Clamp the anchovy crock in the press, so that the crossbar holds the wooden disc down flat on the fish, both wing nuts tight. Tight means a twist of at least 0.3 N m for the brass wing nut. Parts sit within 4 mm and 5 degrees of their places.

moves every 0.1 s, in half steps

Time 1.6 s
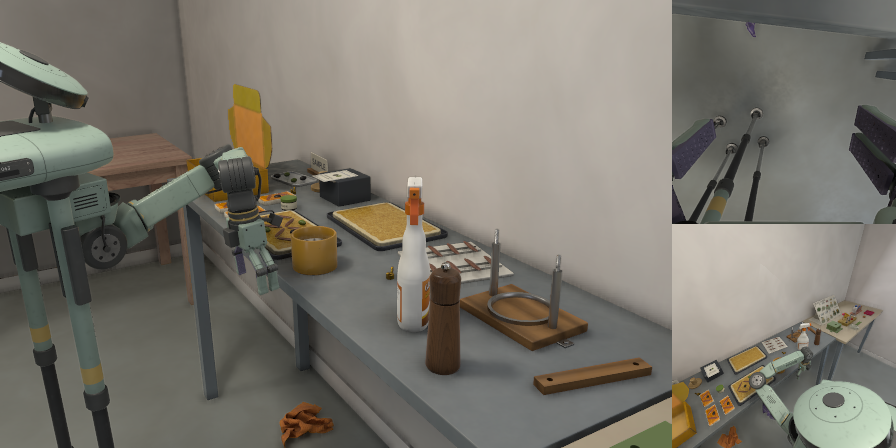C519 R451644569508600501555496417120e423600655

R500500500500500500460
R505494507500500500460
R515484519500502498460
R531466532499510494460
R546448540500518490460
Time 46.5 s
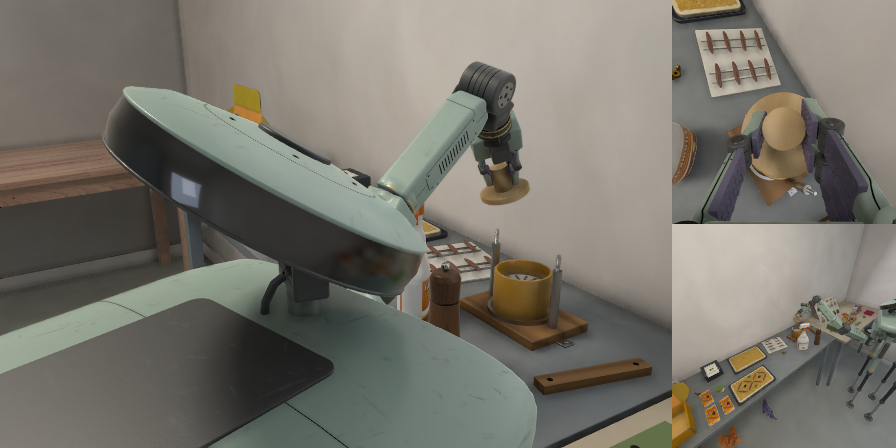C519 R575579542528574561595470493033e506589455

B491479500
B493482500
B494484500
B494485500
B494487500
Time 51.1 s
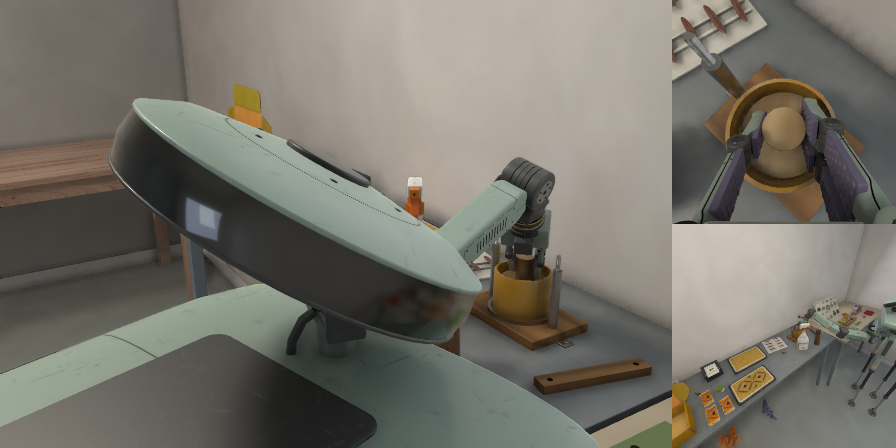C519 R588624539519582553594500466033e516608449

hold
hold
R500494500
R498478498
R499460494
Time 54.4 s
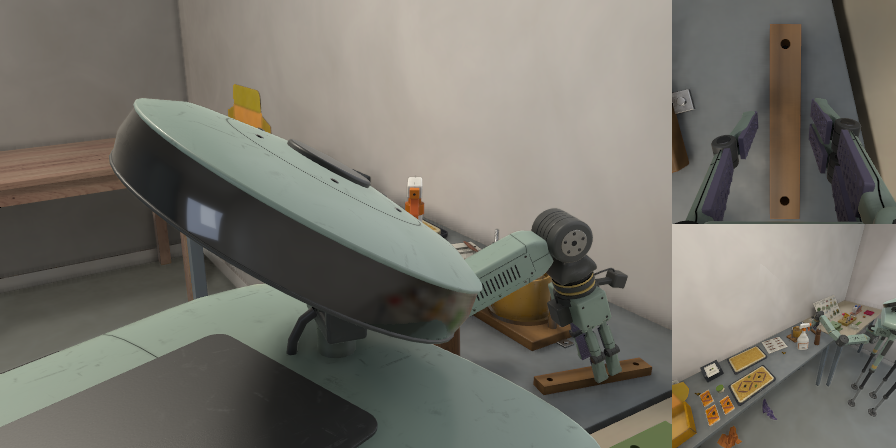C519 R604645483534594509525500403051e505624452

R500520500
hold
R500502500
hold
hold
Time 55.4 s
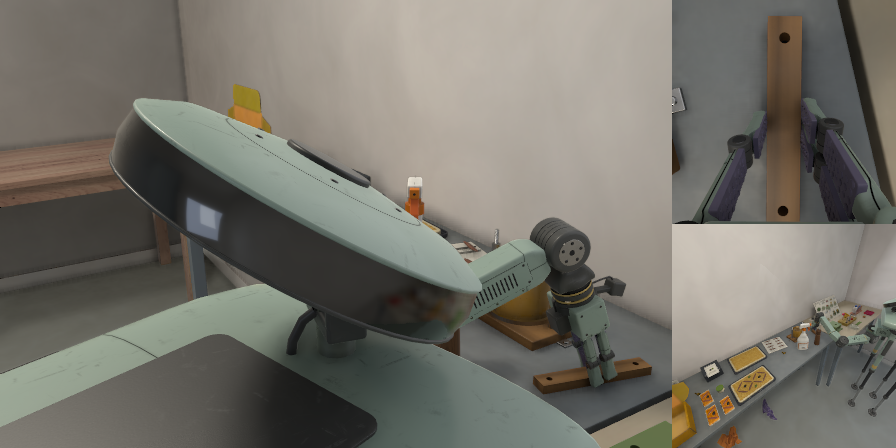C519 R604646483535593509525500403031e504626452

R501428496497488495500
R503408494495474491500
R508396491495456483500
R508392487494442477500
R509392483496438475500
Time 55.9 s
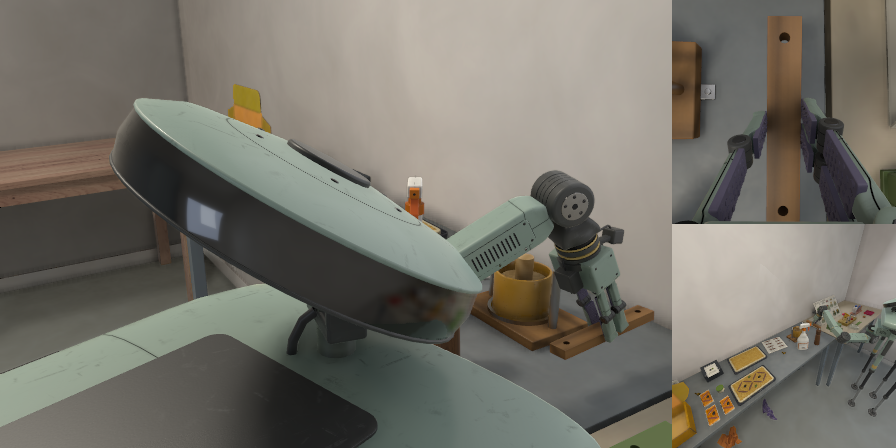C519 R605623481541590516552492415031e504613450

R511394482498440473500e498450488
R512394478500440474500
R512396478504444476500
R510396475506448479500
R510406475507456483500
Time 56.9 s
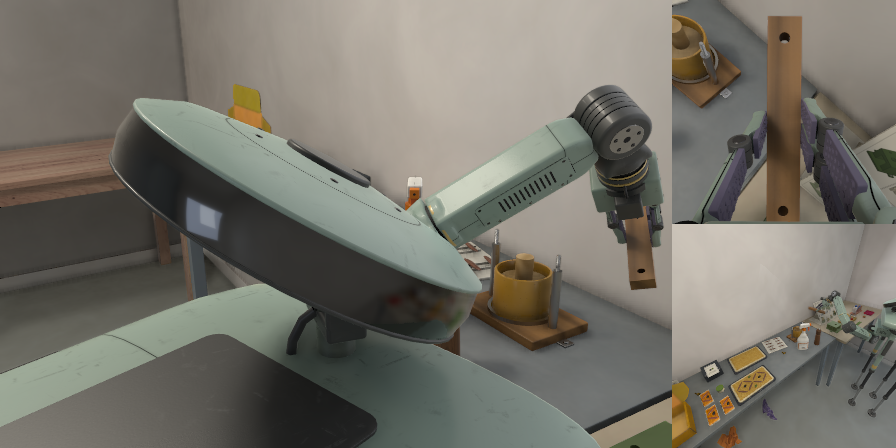C519 R609583473544576549589473462031e508589441

hold
hold
B501503500
B502507500
B504512500
B506518500
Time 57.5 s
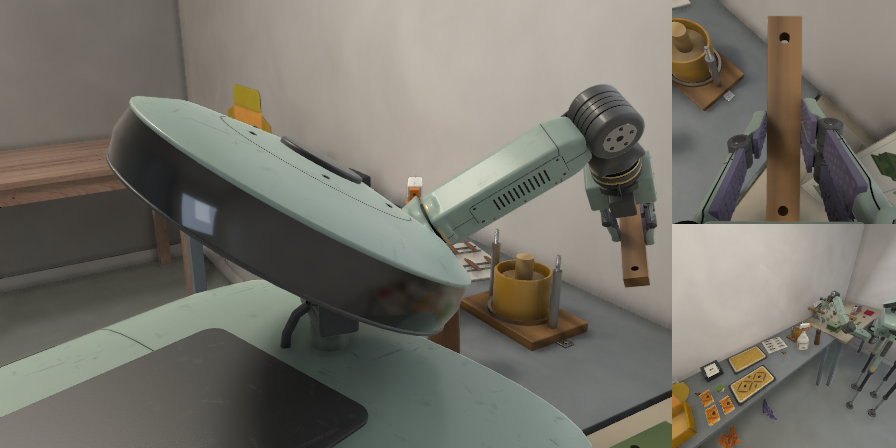C519 R607583476543576549589474462031e507589444

B507523500
B508527500
B510531500
B511535500
B512538500
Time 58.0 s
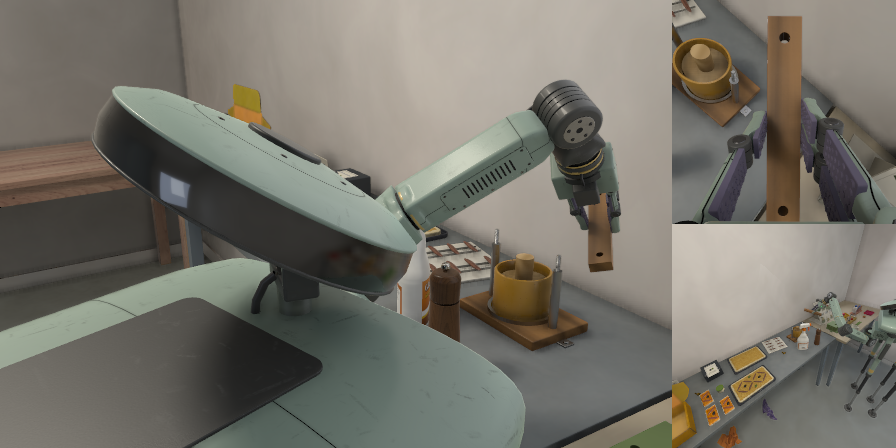C519 R599583491543576549589474462031e500589457

B512540500
B513541500
B514543500
B514544500
B514545500
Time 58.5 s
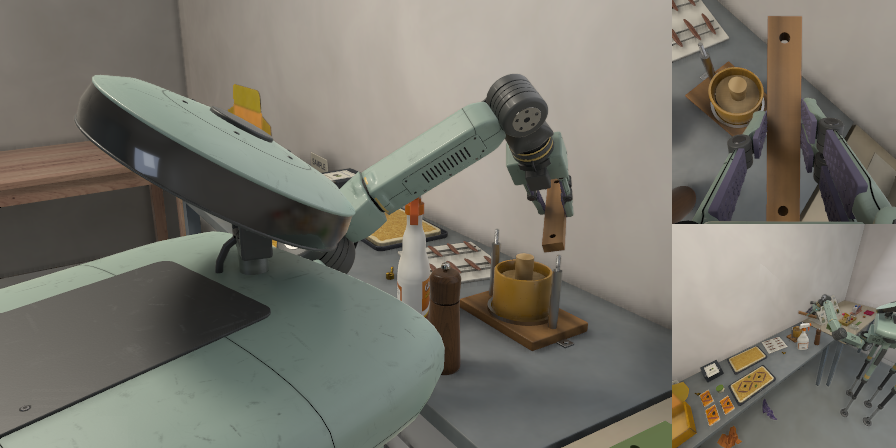C519 R588583512543576549589474462031e489589478

B513544500
B513542500
R500500498 B513540500
B512538500
B511535500
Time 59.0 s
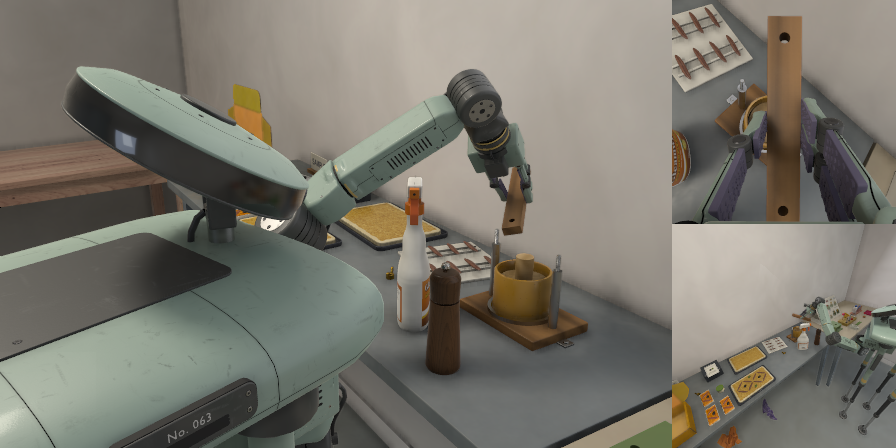C519 R578583532544576549589473462031e478589498

B510533500
B509528500
B507524500
B506519500
B504514500
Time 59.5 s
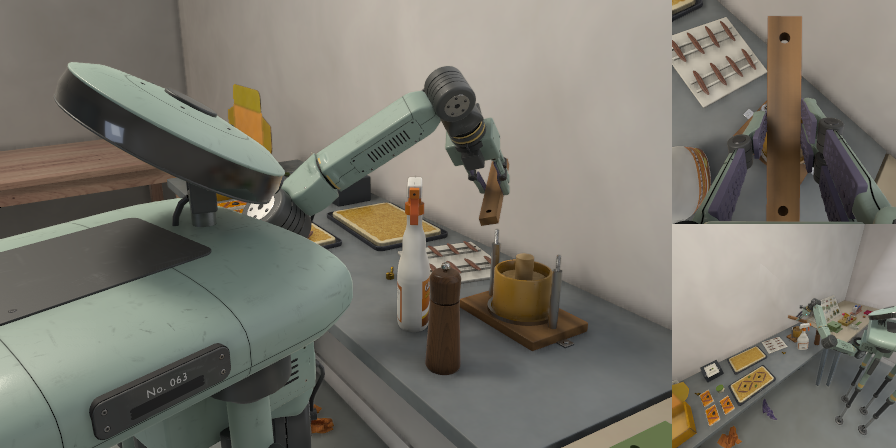C519 R571583544544576549589473462031e471589512

B503509500
hold
hold
hold
hold
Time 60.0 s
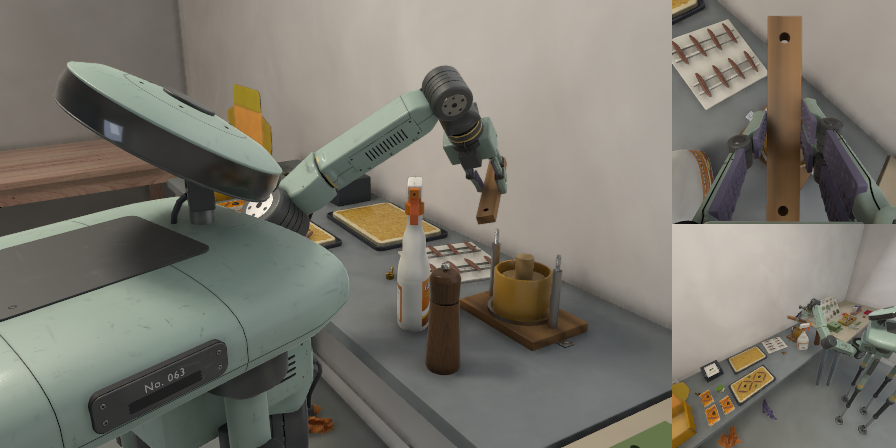C519 R571583545544576549589474462031e470589514

hold
hold
hold
R505508493496490497500
R511518486491478492500
R522532475485462493500
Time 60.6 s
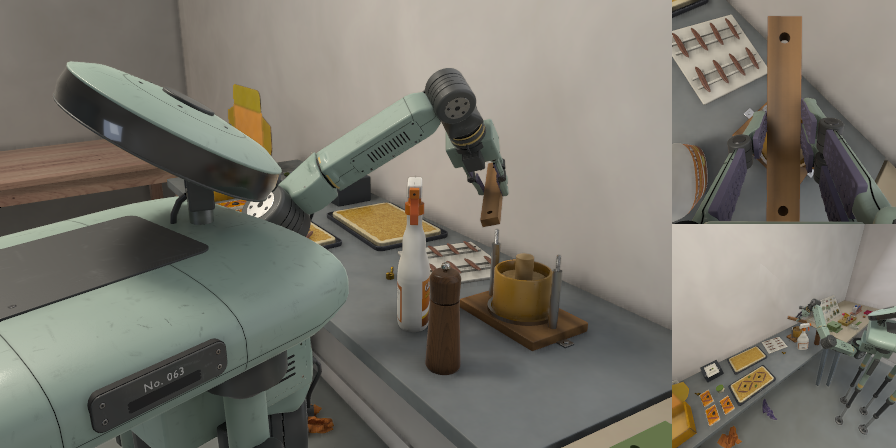C519 R571585544542576550590470469031e471589514

R531546471476450496500
R537550474475448502500
R538548480474452508500
R535538488478456512500
R532532493481460517500
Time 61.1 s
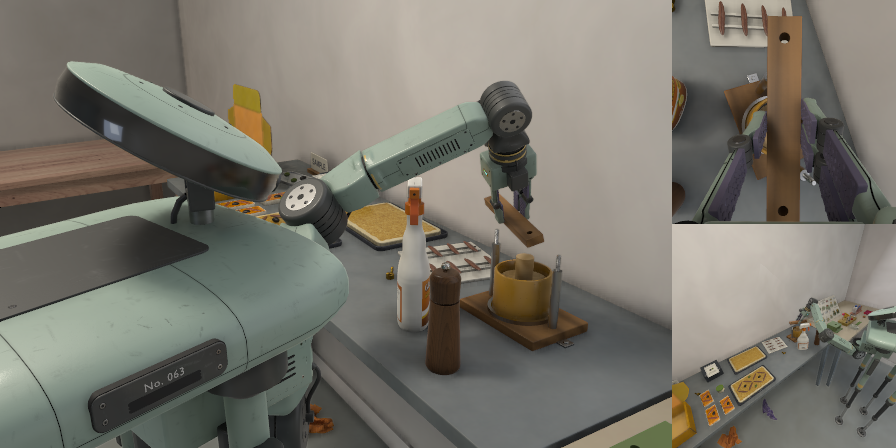C519 R580597538517587546595472517031e490585509

R529526497483462517500
R529522499485464518500
R526518500489470516500
R524512502494478513500
R514506502e541496474
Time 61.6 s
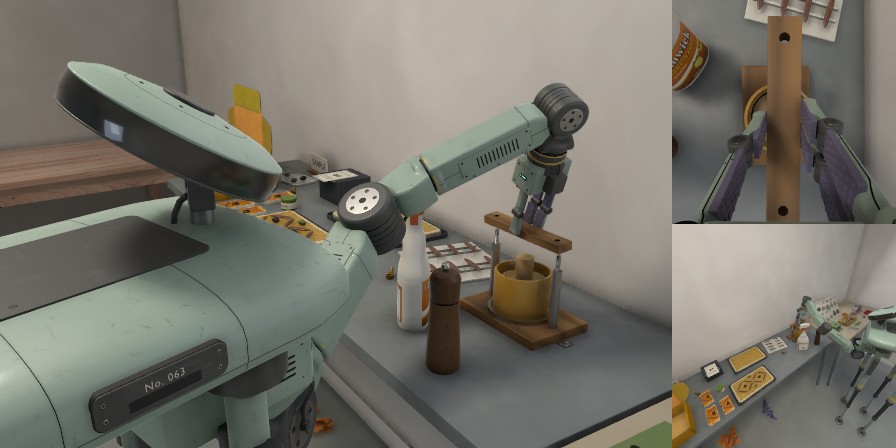C519 R587602538491593535588491546031e514586499

hold
R500498502502500500500
R500498500
hold
hold
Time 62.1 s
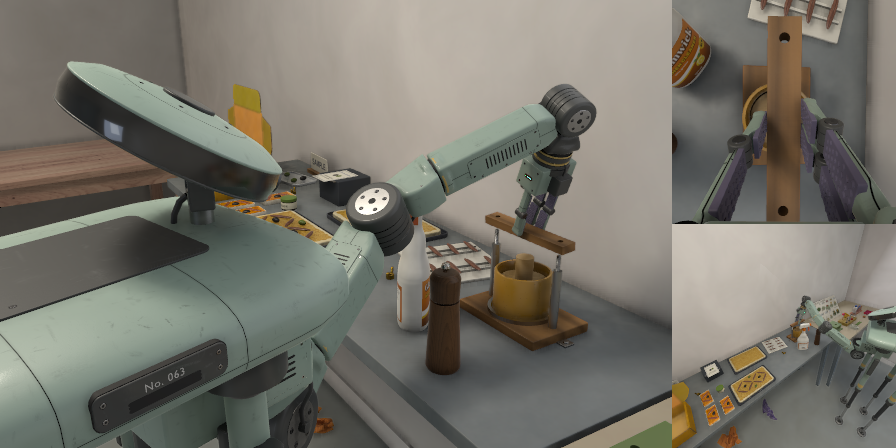C519 R588602538490593536587491548031e515585498

hold
R500502500
R500506500499500504500
R500510502499500506500
R502512502497500506500e510496491
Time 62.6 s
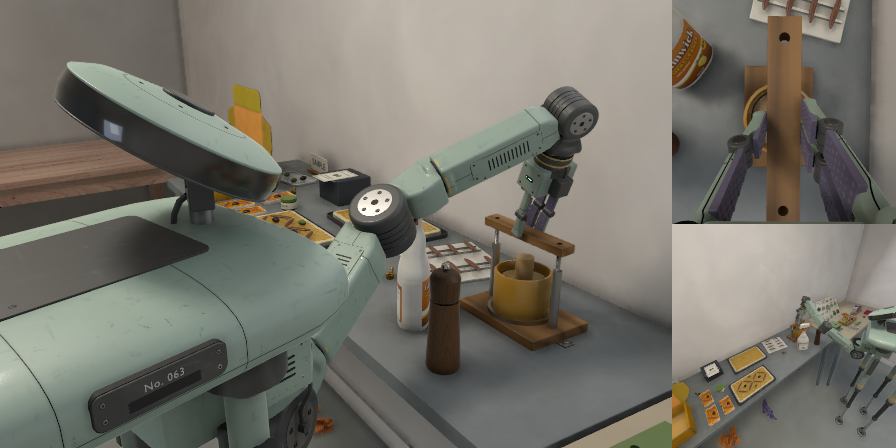C519 R588604538487593535588494548031e516585497

R502512502495500505500e510494489
R500510500497500506500e510498491
R500512500497500504500e507502495
R500512500497500504500e505502497
R500510500
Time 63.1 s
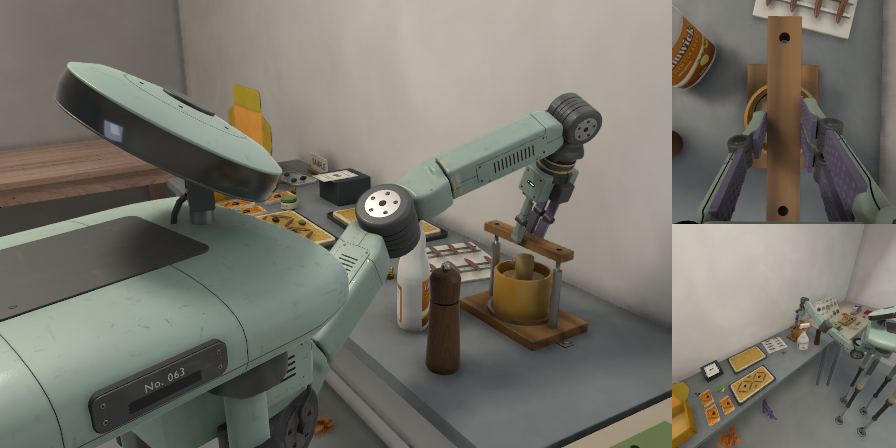C519 R588607538484593532588499548031e518585496

R500512500498500502500
R500514500
R500512500
R500510500
R500510500
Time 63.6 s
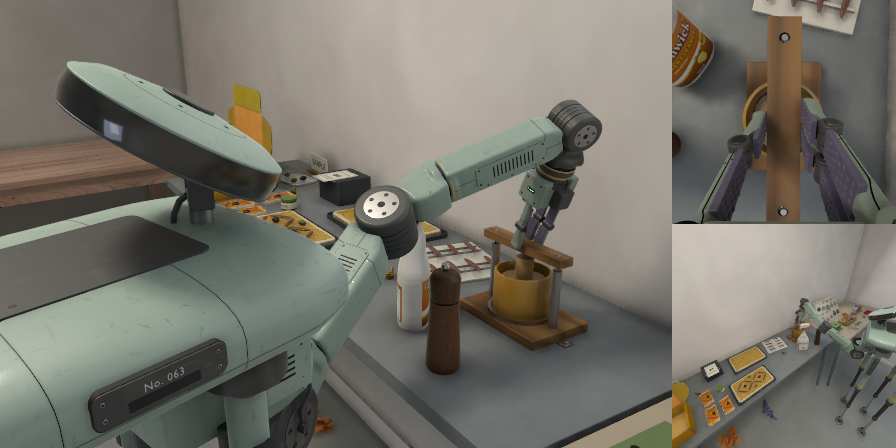C519 R588610538483593531588500548031e518586497

R500512500
R500512500
R500512500
R500510500
R500506500
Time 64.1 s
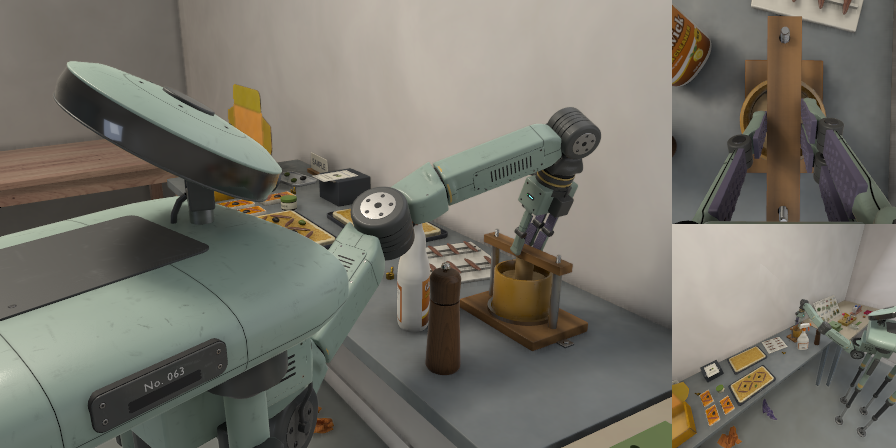C519 R588613538483593532588500548031e516587499

hold
hold
R500500500500500500515
hold
R500498500
R500494500
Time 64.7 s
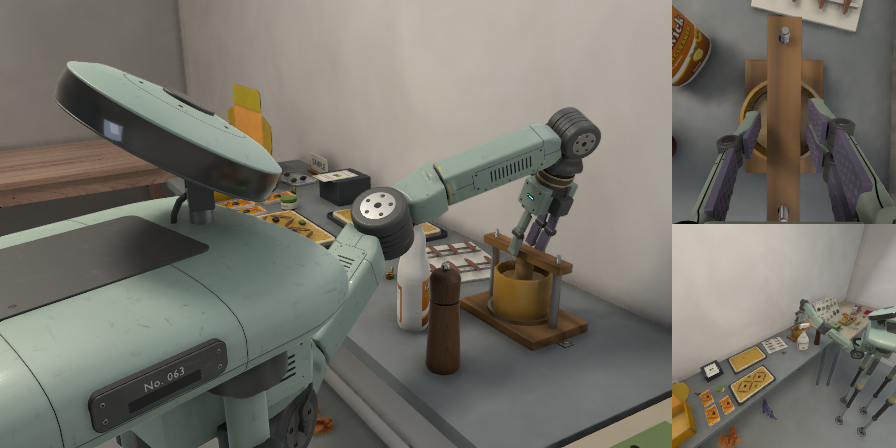C519 R588613538483593531588500548046e516587499

R503480496
R503462496
R500438502503504492500
R494422513505508483500e483474493
R480414535502514476500e464480508
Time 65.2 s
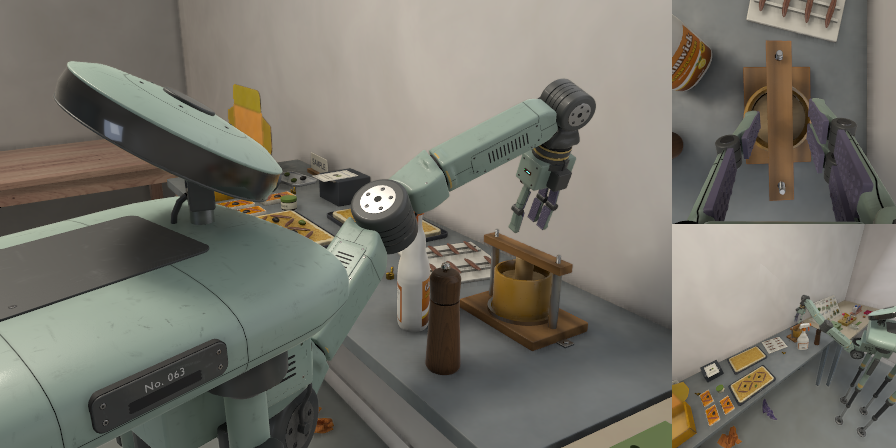C519 R588599540492594534589492544046e517583495

R471416554499520471500e454488521
R463430565497524471500e440492529
R456446570499528471488e429494535
R449458577500530474500
R439468585502530476500
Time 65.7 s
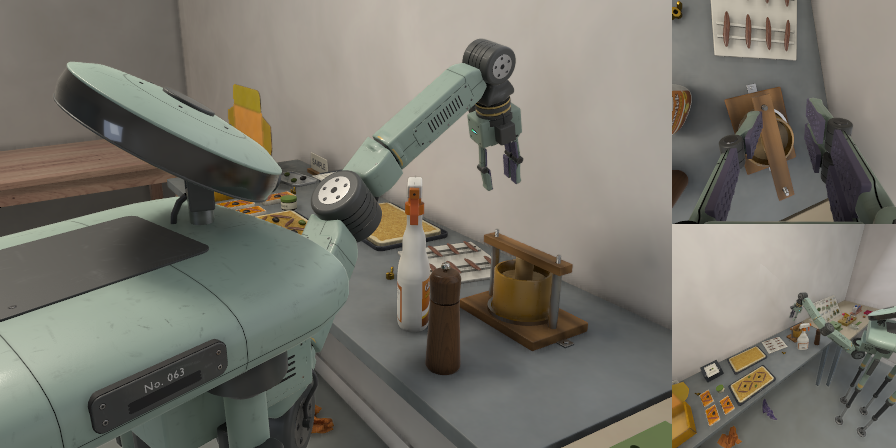C519 R576583558523592530593469523038e501581502

R433484586503530480500
R427500587507530485500
R424518581507528493500
R421534574508526501500
R422552564506524511500
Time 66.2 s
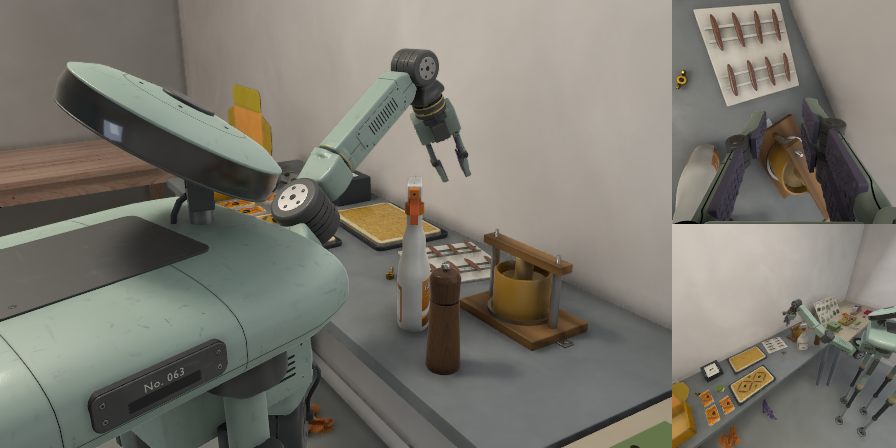C519 R556586579537589527593463496034e484586511

R424566556503524519500
R430578545500524524500
R433588537497524528500
R439596528493522529500
R444600521489520529500
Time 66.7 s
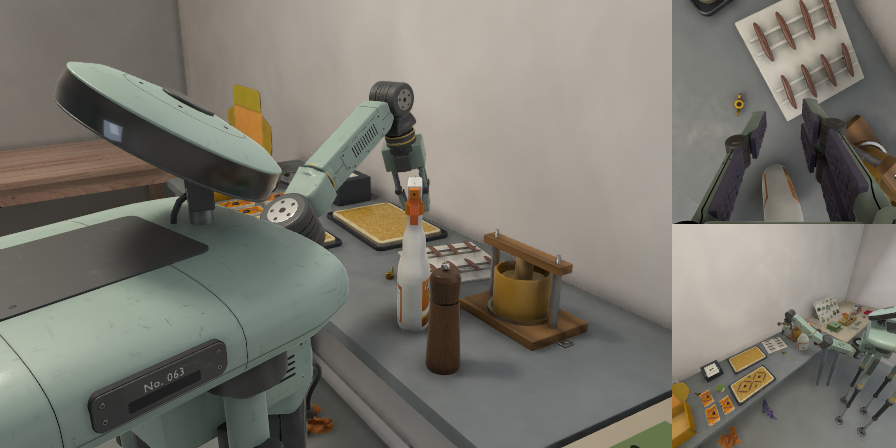C519 R539609589521596518596484477034e478594516

R449604516487518528500
R455604513486516526500
R462608510484514524500
R468600507485510520500
R475582506486506512500
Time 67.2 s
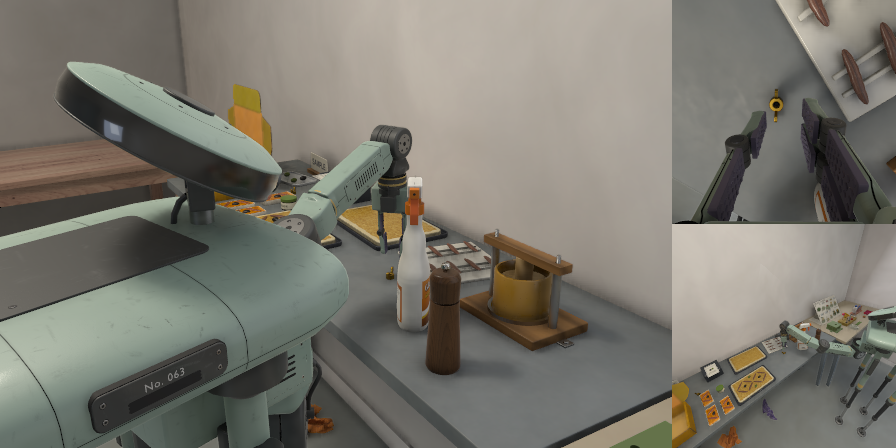C519 R528636592502600503594499466034e478605520

R485554504491502507500
R493528503495500503500
hold
hold
hold
R500516500500502500500
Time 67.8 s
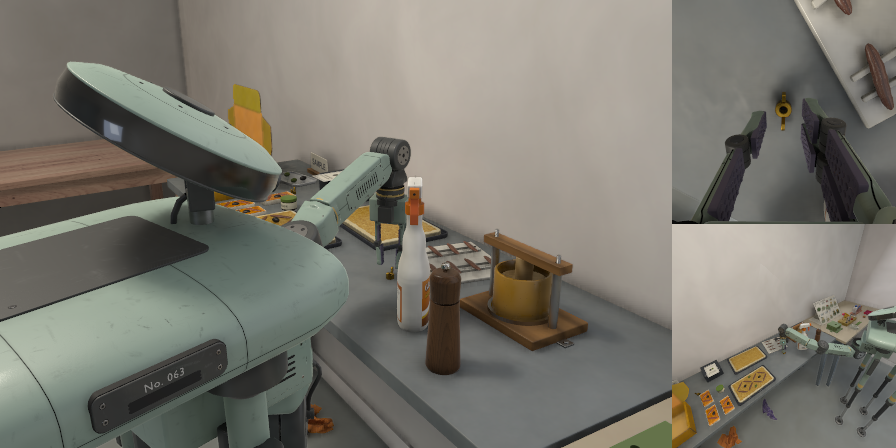C519 R527641592500600500594500465034e479608521

R500532500500504500500
R498542500500504500500
R498534500500504500466
R500522500
R500508500
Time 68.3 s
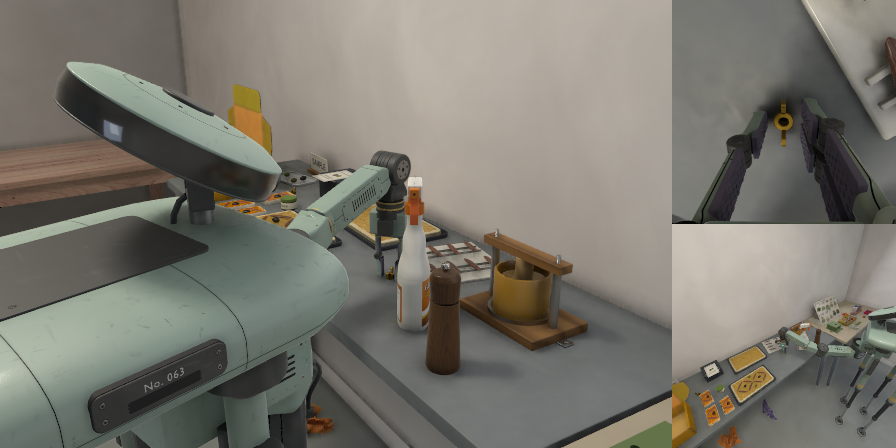C519 R527649592500600500593500462030e475613522

hold
hold
hold
hold
hold
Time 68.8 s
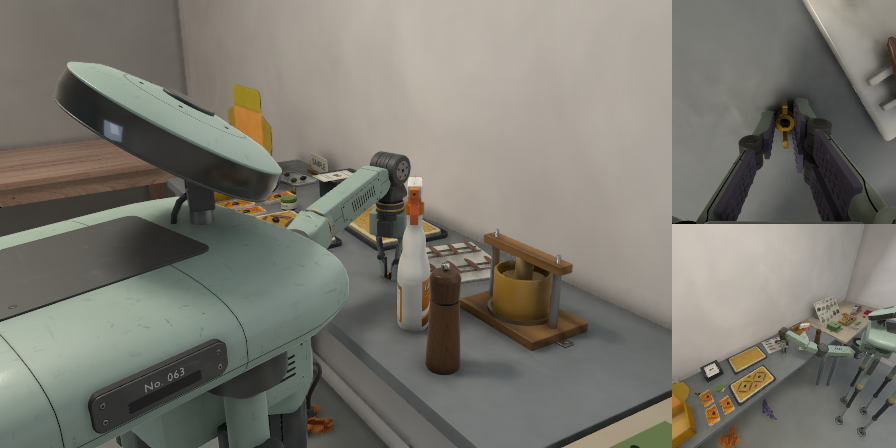C519 R527649592500600500593500462017e475613523

R500478500
R500454500500498498500
R504422499507496495500
R508400499512492490500
R517390495513482482500
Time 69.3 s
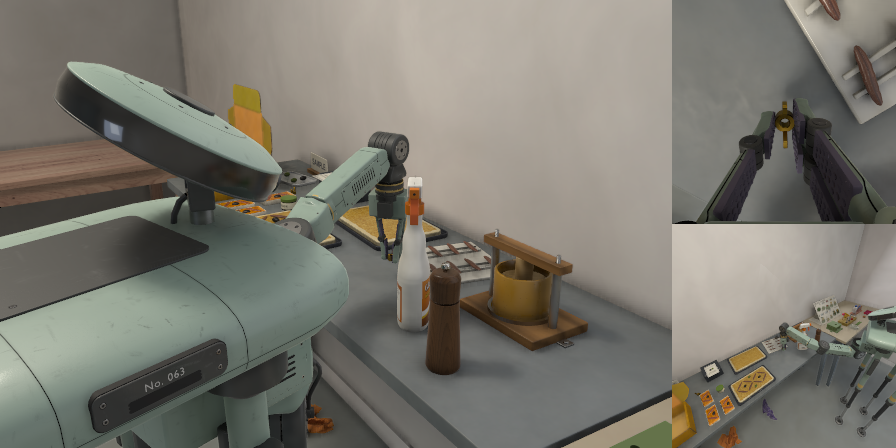C519 R527635592504600504594498465016e476605520

R526388492510472475500
R533392487505462468500e494466487
R541394483502454464500
R549398474494448461500
R554404466488446462500
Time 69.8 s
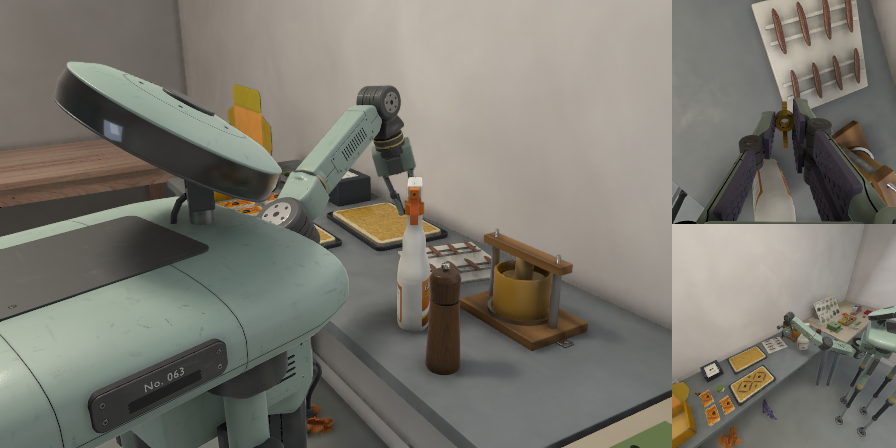C519 R537606588528595514596471500016e475595517

R562410460482446463500
R565420452477446466500
R570430443472446471500
R574440433467446476500
R575456425464446484500
